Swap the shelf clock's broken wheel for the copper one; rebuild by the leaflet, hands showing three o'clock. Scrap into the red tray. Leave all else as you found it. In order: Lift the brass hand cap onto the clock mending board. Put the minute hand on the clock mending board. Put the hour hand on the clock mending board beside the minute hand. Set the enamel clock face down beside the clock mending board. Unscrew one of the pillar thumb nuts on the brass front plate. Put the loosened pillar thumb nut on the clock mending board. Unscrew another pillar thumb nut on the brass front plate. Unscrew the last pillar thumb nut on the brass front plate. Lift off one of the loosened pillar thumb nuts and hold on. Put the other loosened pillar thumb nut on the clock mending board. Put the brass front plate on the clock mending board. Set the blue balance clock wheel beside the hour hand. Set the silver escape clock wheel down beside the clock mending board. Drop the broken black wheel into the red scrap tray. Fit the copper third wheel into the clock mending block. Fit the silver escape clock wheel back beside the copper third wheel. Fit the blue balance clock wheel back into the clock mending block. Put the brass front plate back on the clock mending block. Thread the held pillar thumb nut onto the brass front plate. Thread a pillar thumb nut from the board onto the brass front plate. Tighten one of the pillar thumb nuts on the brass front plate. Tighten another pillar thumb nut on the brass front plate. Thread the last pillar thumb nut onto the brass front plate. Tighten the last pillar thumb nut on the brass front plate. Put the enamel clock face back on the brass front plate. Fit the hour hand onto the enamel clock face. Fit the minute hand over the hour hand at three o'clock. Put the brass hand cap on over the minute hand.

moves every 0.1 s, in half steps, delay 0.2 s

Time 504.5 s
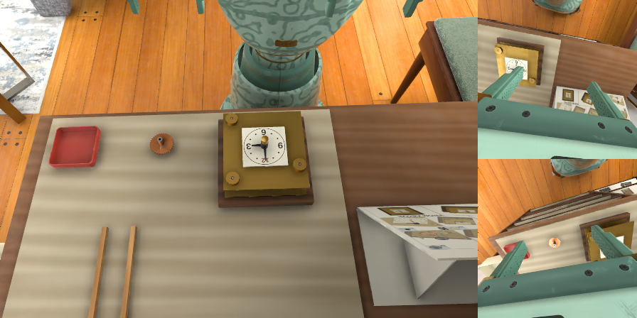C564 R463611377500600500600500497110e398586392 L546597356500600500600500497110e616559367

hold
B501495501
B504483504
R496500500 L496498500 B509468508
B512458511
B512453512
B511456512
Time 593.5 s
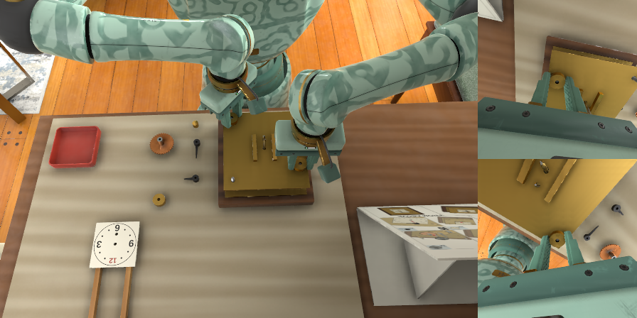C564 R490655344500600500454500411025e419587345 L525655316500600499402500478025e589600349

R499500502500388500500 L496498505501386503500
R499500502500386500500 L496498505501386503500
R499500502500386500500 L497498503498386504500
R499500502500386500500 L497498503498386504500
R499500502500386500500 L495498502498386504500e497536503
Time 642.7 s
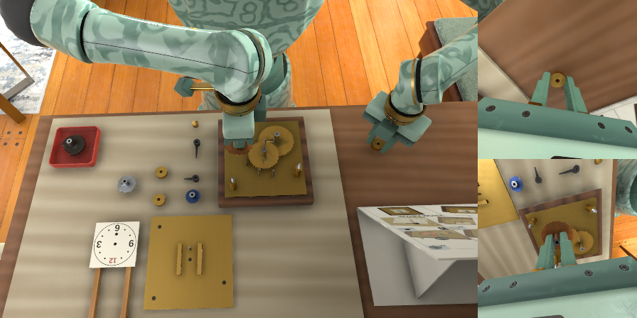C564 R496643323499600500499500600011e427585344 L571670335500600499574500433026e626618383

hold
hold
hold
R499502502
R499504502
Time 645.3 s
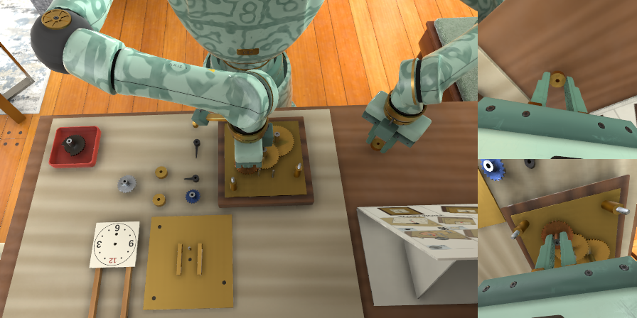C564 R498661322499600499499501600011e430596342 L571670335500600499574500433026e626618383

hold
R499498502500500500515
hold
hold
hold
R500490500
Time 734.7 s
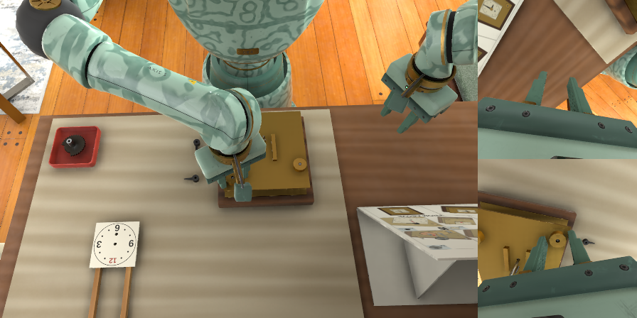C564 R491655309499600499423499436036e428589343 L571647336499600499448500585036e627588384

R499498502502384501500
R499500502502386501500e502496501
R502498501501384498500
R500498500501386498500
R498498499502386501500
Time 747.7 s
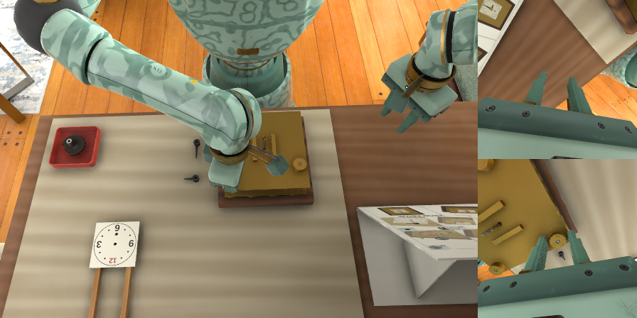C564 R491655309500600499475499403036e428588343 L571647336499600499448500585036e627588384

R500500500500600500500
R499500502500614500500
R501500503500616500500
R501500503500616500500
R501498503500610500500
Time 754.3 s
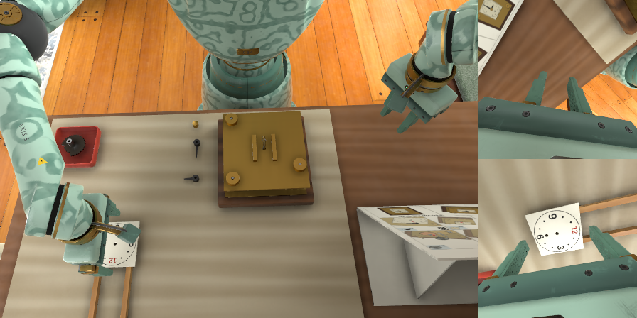C564 R431667281500600500502500400105e408597348 L571647336499600499448500585036e627588384

R501520503498500499500
R501512503
R500502500
hold
hold
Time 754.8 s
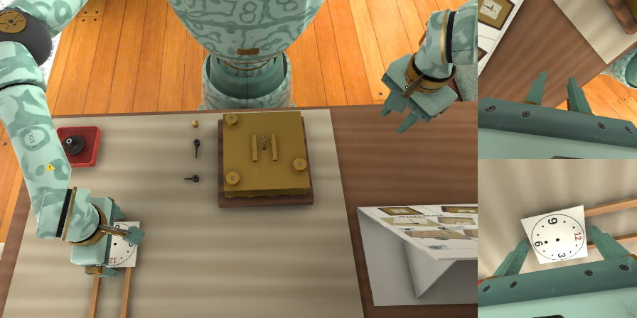C564 R431671281500600499502499400105e408600348 L571647336499600499448500585036e627588384

R499498502500500500460
R499498502500500500460
R500498500500500500460
R500498500500500500490
R499492502500500500490
R499468502500500500490
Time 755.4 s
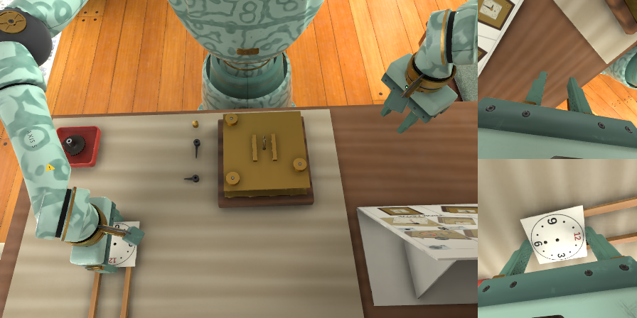C564 R431671281500600499502499400090e408600348 L571647336499600499448500585036e627588384

R502440501
R507422505
R513414510
R527416518
R543426527
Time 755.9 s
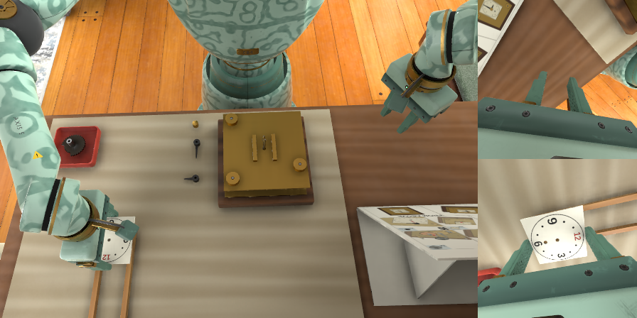C564 R432660281500600499502499400089e407593349 L571647336499600499448500585036e627588384

R562442537
R576460547
R585476551500500500500
R588488554
R590496555
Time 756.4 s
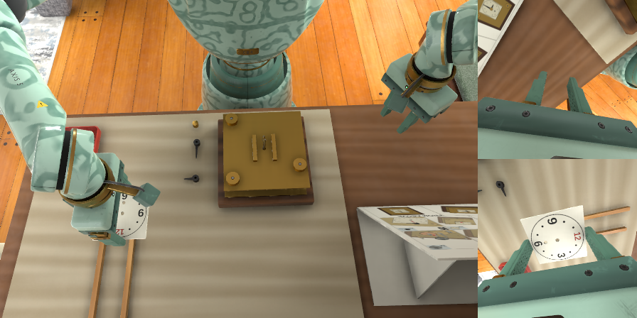C564 R448641291499600499502499400089e408581351 L571647336499600499448500585036e627588384

R588498554
R588500554
R588500554
R590500555
R588498554
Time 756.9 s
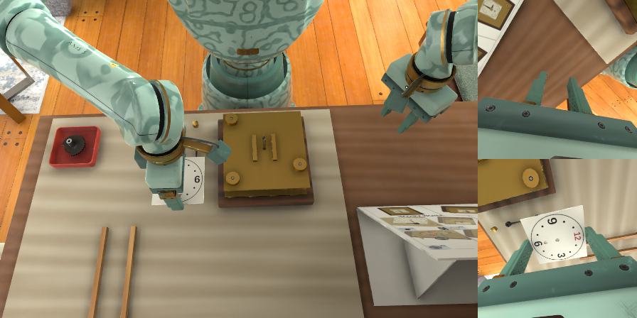C564 R470641305499600499502499400089e413579349 L571647336499600499448500585036e627588384

R587498556
R587500556
R584504553
R576510547
R553522533
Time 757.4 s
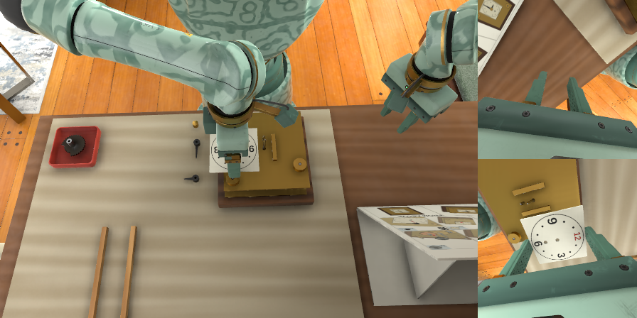C564 R494641320499600499502499400089e428579345 L571647336499600499448500585036e627588384

R529528519
R512518507
R501504503
hold
hold
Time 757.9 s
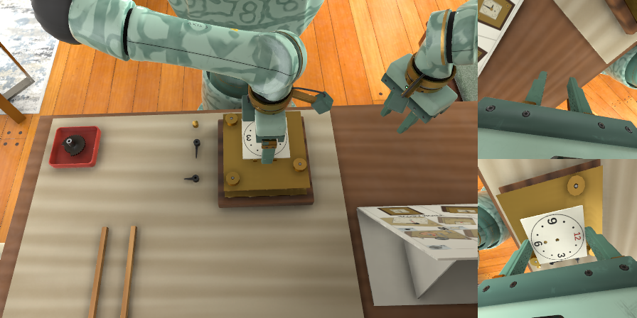C564 R507647327499600499502499400089e438582344 L571647336499600499448500585036e627588384

hold
R500502500
R500506500501502498500
R499508502
R499508502498500499500
R499508502
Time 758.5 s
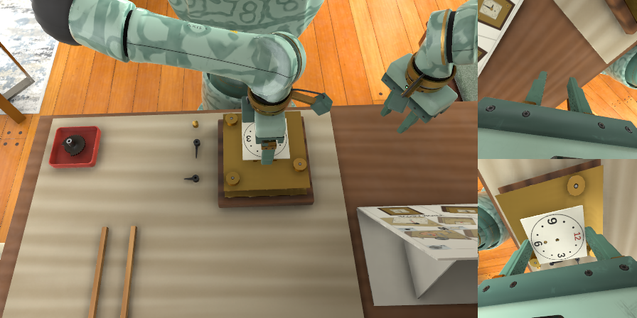C564 R507647327500600500501500400089e438583344 L571647336499600499448500585036e627588384

R499510502
R500510500
R500510500
R499510502
R501510503
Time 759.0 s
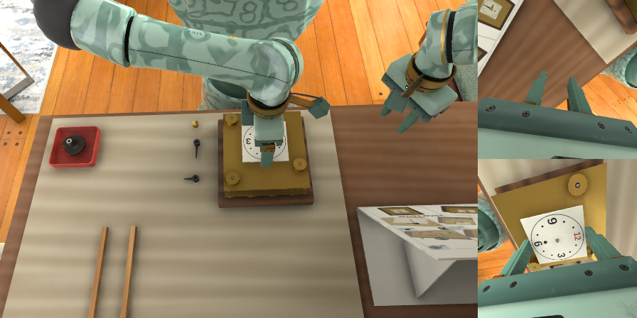C564 R507651327500600499501499400089e437585343 L571647336499600499448500585036e627588384

R500510500
R500510500
R499508502
R499508502
R499510502
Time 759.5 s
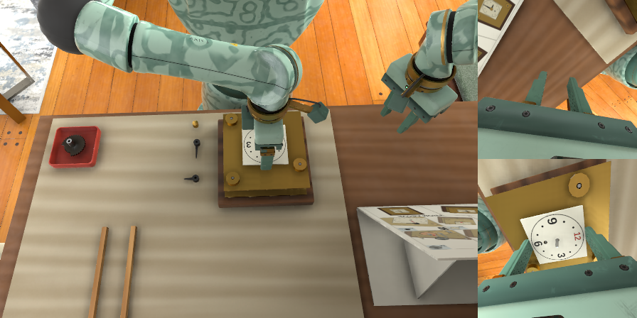C564 R507654327500600499501499400089e438587343 L571647336499600499448500585036e627588384

R499508502
hold
R500498500
hold
hold
hold
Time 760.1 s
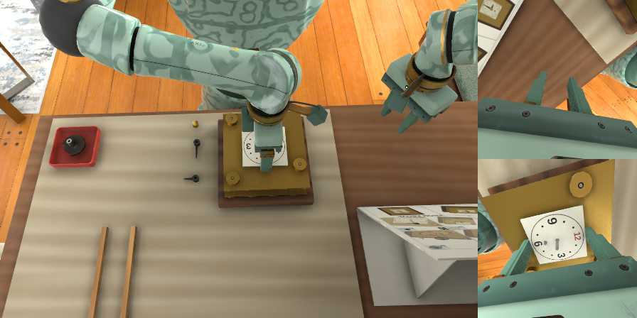C564 R507655327500600499501499400089e438588343 L571647336499600499448500585036e627588384

hold
hold
R499500502500500500515
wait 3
R500484500
R500458500
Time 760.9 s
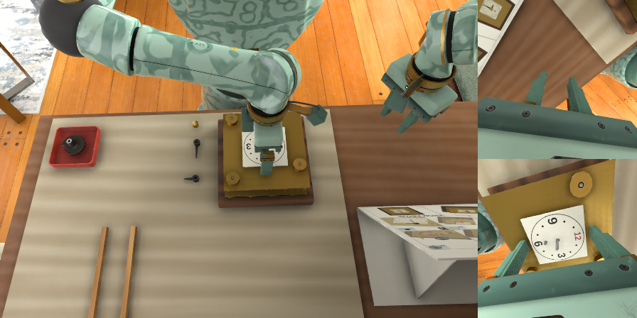C564 R507656327500600499501499400104e438588343 L571647336499600499448500585036e627588384

R489440500500504500500
R472436495500508500500
R448452485500518500500
R422476478502532501500
R407494474502538501500
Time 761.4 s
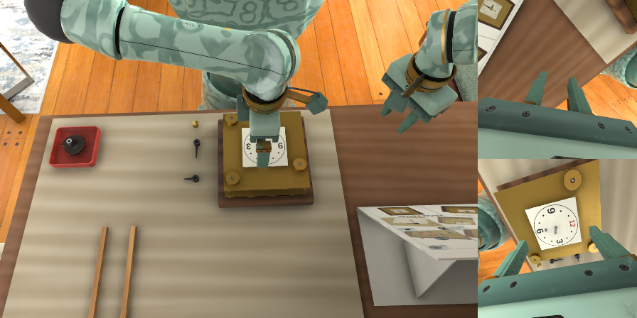C564 R502643326500600499496499400104e431580345 L571647336499600499448500585036e627588384

R401498473499540502500
R408512476499538502500
R422536480499534502500
R442560484499526502500
R467572490500512500500
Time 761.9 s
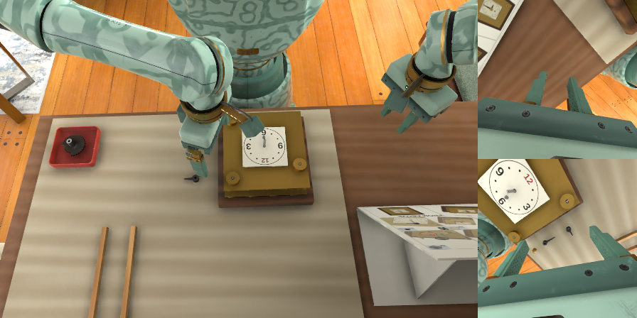C564 R480642320500600499465499406104e414580348 L571647336499600499448500585036e627588384

R484572496
R494566500
R497546501
R499520502
hold
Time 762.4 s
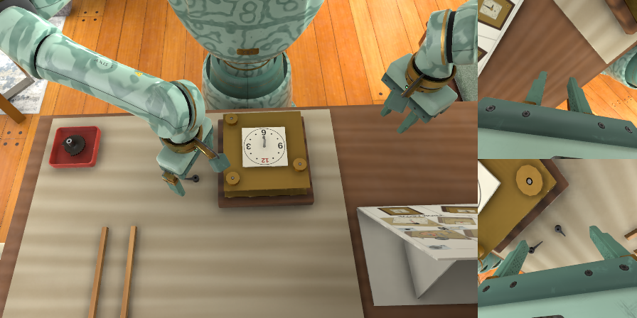C564 R471662317500600500454499411104e408592348 L571647336499600499448500585036e627588384

hold
hold
R499512502500498500460
R499528502500498500460
R499532502500498500460
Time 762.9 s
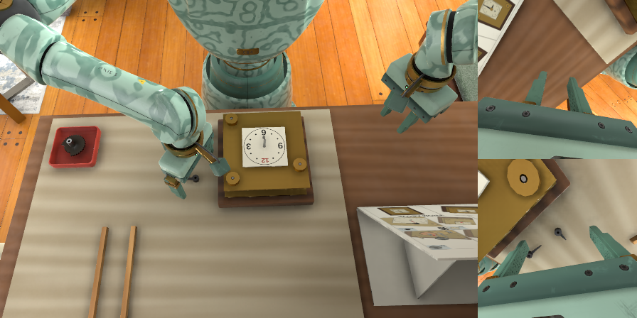C564 R471664317500600499454499411104e408593348 L571647336499600499448500585036e627588384

R500530500500498500460
R500526500500500500464
R501522503
R501512503
hold
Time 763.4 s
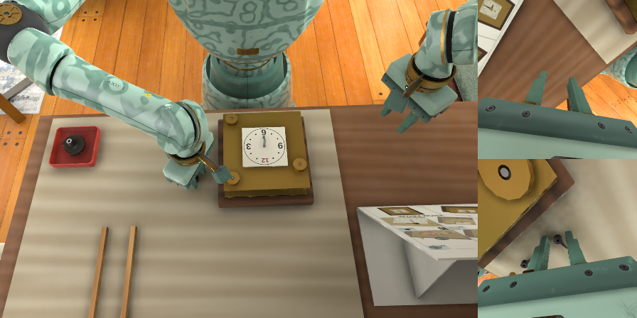C564 R470672317500600500455499411028e409597348 L571647336499600499448500585036e627588384

hold
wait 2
R499500502500500500472
hold
hold
R500498500
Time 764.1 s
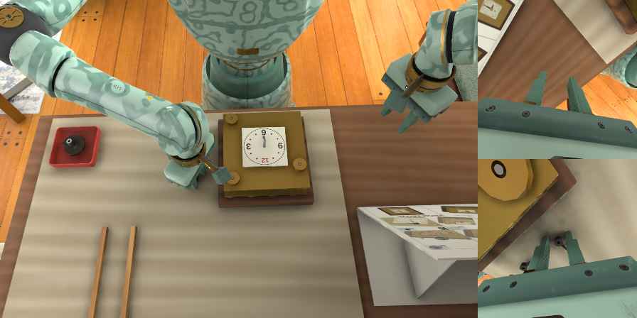C564 R470673317500600499455499411014e409598347 L571647336499600499448500585036e627588384

R500482500
R500454500
R502430501
R502414501
R507408503
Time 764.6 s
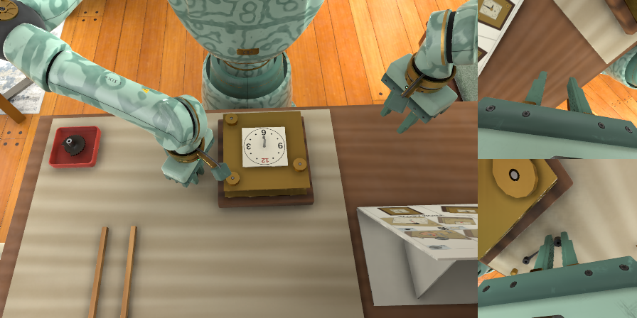C564 R470667317500600499455499411014e408596348 L571647336499600499448500585036e627588384

R516408504
R533418510
R560434517
R582458522
R596482525
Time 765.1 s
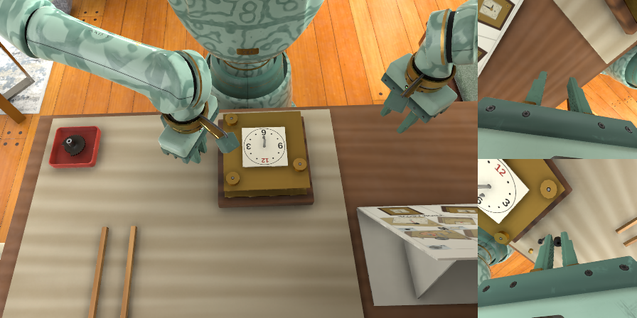C564 R479642319500600499455499411014e413580349 L571647336499600499448500585036e627588384

R599496527
R599502527
R584514522
R552530515
R525532508
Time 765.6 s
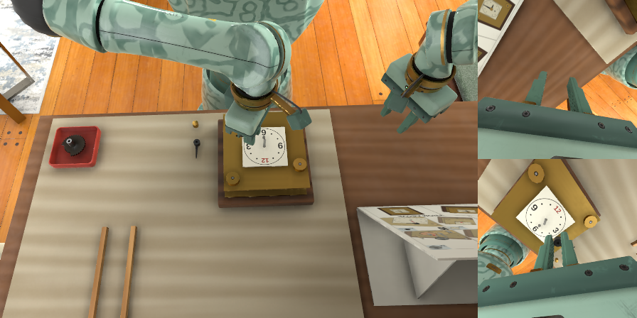C564 R503640325499600500455499411014e432579345 L571647336499600499448500585036e627588384

R507516503
hold
hold
hold
R499502502
R499506502
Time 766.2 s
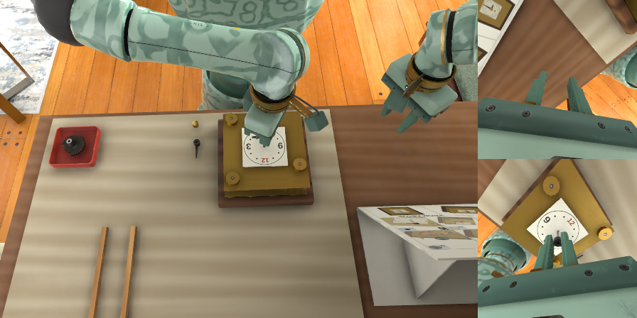C564 R508645327500600499455499411014e438583344 L571647336499600499448500585036e627588384

R499508502
R500508500
R500510500
R501510503
R501510503
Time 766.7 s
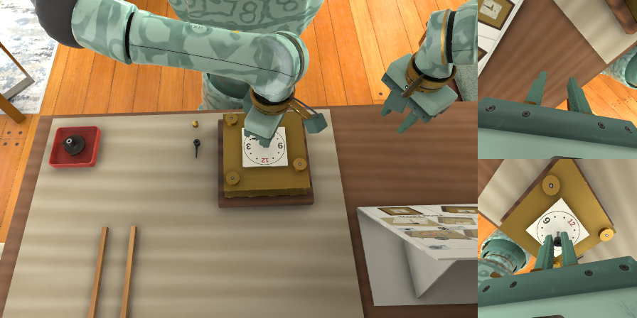C564 R508647327499600499455499411014e438584343 L571647336499600499448500585036e627588384

R499510502
R499510502
R499510502
R499510502
R499510502
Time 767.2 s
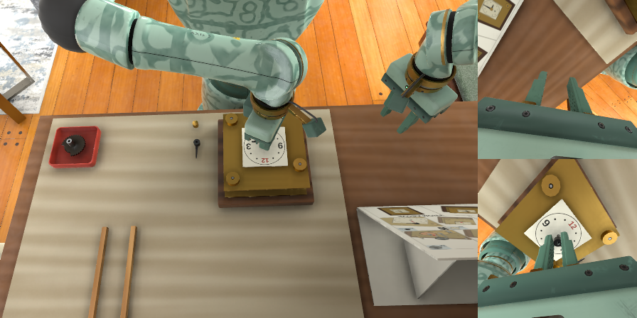C564 R508650327500600499455499411014e439586343 L571647336499600499448500585036e627588384

R499510502
R499510502
R499508502
hold
hold
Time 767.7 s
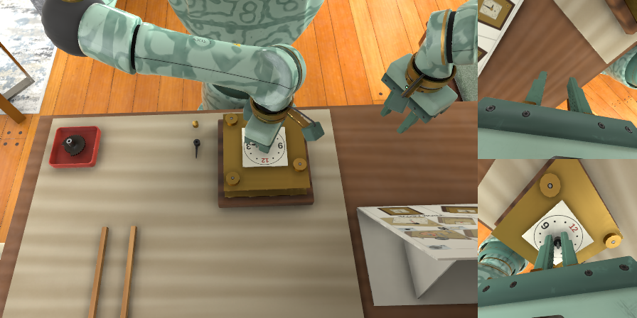C564 R508653327500600499455499411014e439588343 L571647336499600499448500585036e627588384

R499500502500500500514
hold
hold
hold
R500492500
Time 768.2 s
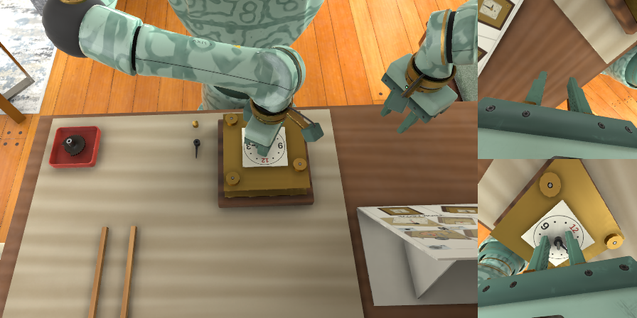C564 R508654327499600499455499411028e439588342 L571647336499600499448500585036e627588384

R500470500
R497448501500498500500
R484446506500486500500
R471458512500468500500
R457474514500438500500
R449490518500412500500
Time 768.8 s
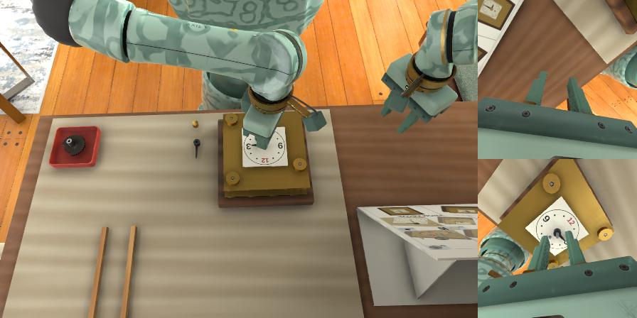C564 R505644328500600499463499407028e435581344 L571647336499600499448500585036e627588384

R441498521500400500500
R433498524502398501500
R431498525502398501500
R432498523502400501500
R433502524501400503500
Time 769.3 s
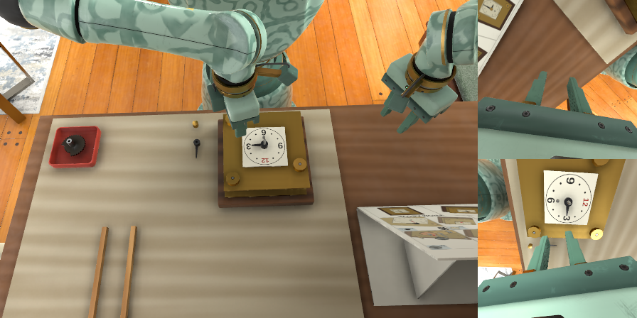C564 R490641333500600499547499412028e418576348 L571647336499600499448500585036e627588384

R436508523499398502500
R442526519501402503500
R454546516502414501500
R469564513502452501500
R479574509500486500500
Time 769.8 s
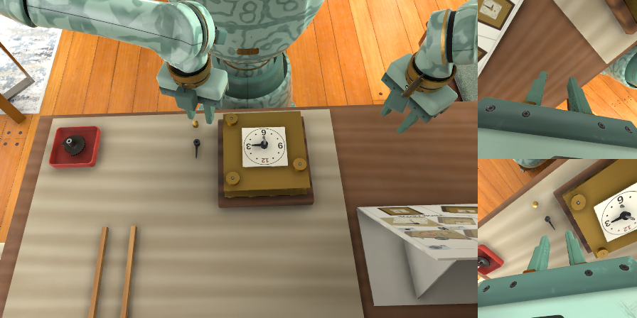C564 R474644338500600499598500479028e405575354 L571647336499600499448500585036e627588384

R490570504
R497558503
R499532502
hold
hold
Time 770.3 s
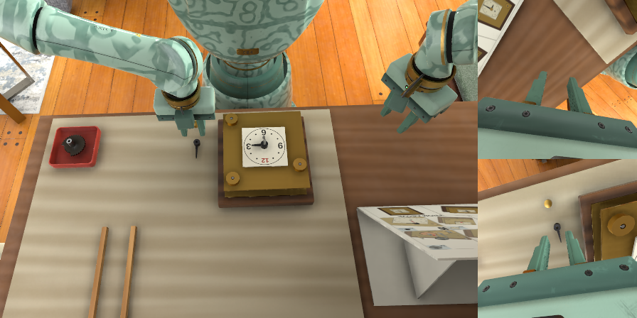C564 R469663340500600499600500500028e402585353 L571647336499600499448500585036e627588384

hold
R500514500
R499528502500504500500
R501532503
R500528500
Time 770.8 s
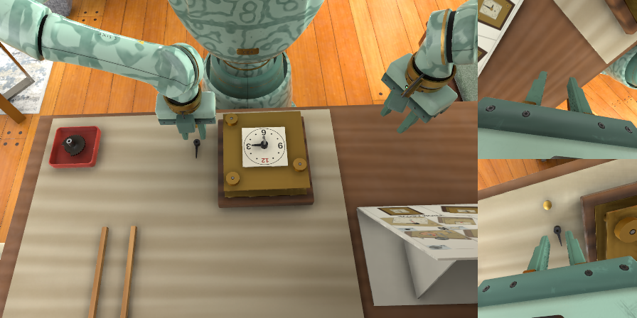C564 R469666340500600499600500499028e402587352 L571647336499600499448500585036e627588384

R499526502
R499522502
R499512502
R500504500
hold
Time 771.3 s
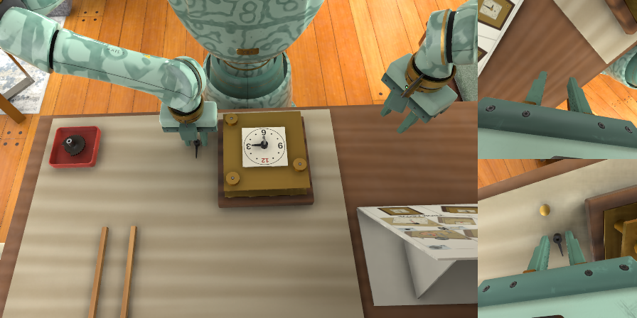C564 R469674340500600499600500498028e403592351 L571647336499600499448500585036e627588384

hold
R499498502500500500472
hold
hold
hold
R500494500
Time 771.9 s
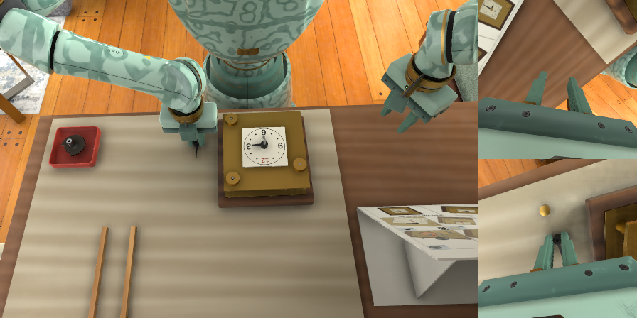C564 R468674340500600499600500498014e403592351 L571647336499600499448500585036e627588384

R500468500
R500440500
R502418501
R506408500
R512406497
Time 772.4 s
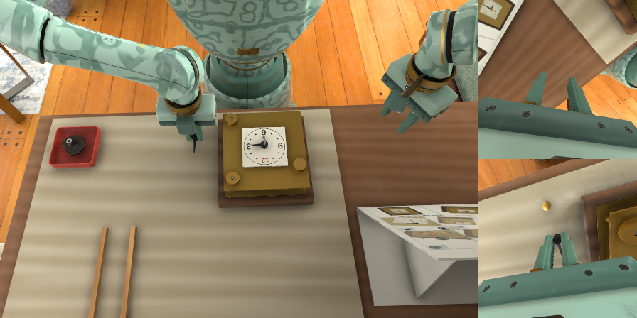C564 R469662340500600499600500498014e401585353 L571647336499600499448500585036e627588384

R523410492
R550428484
R575450475499498502500
R593474470
R600492468500496500500
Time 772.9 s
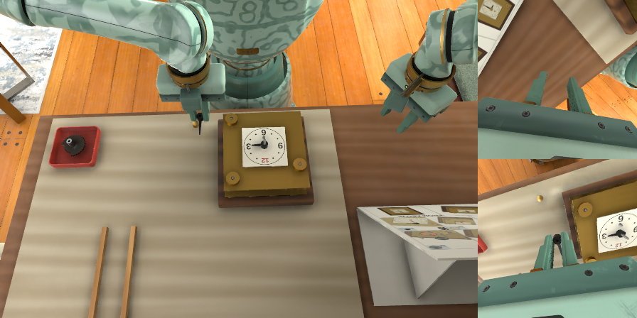C564 R480641336499600499600501499014e411573352 L571647336499600499448500585036e627588384

R600502468
R596508469499496497500
R570524478
R540536487
R516526494
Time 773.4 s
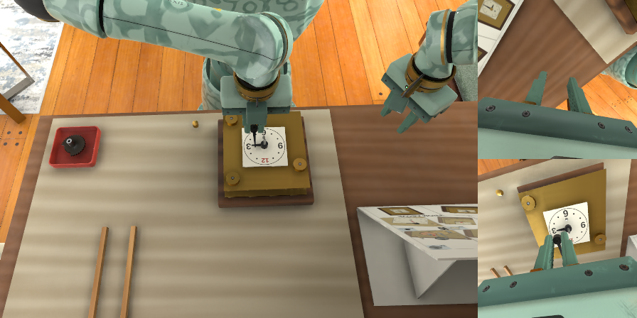C564 R505642328499600500600501502014e436576346 L571647336499600499448500585036e627588384

hold
hold
hold
R499502502
R500504500500502500500
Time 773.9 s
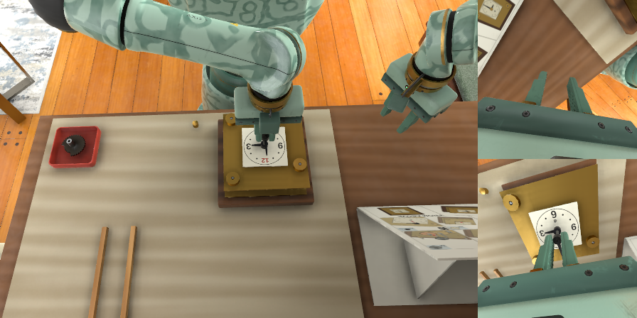C564 R507645327500600499600500502014e438578345 L571647336499600499448500585036e627588384

R500506500
R499508502
R499510502
R499510502
R499510502
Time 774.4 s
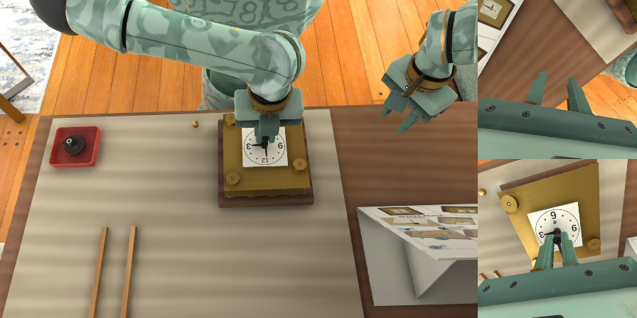C564 R507647327500600499600500501014e438579345 L571647336499600499448500585036e627588384

R500510500
R500510500
R499510502
R499510502
R500506500
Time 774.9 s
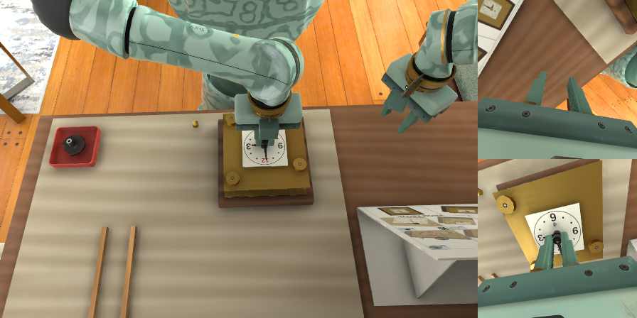C564 R507650327500600499600500501014e438580344 L571647336499600499448500585036e627588384

hold
hold
R499502502500500500514
hold
hold
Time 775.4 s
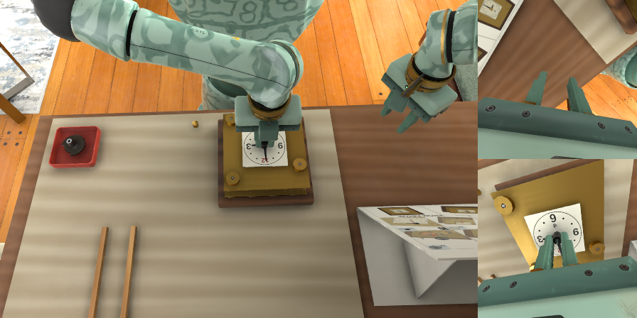C564 R507651327500600499600500501014e439581344 L571647336499600499448500585036e627588384

hold
R500496500
R500478500
R499452502
R475450518
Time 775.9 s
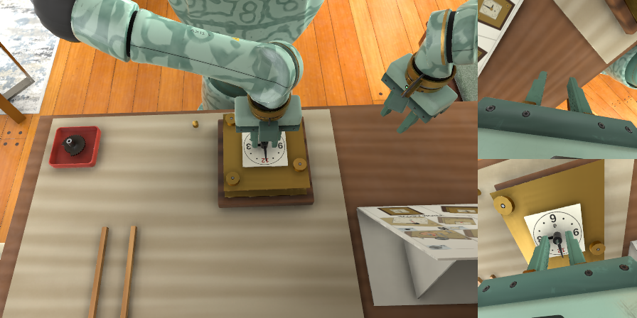C564 R507651327500600500600500501028e439581344 L571647336499600499448500585036e627588384

R440464540
R417480552
R411492558
R410498560
R408500559502498501500
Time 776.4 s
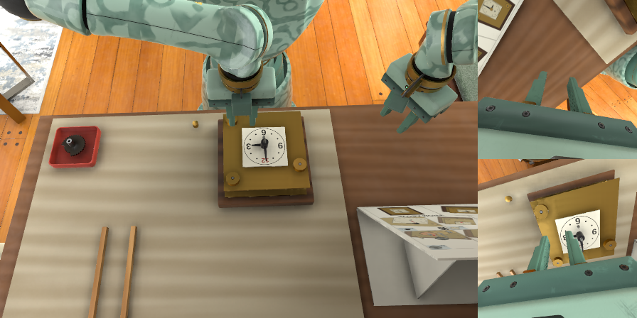C564 R493642336500600499600500501028e426574347 L571647336499600499448500585036e627588384

R413514557
R422534552
R442556539
R467574523
R485576511
